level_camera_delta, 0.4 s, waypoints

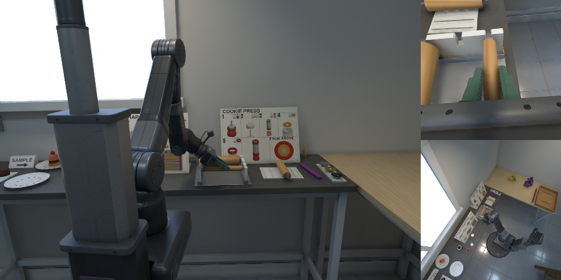R 61 417 1105, 81 59 0, 0 -1 -100, 23. Base. Camera 496, -1 26 97, 100 2 0

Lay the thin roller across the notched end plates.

R500504500500500499515 B500500500
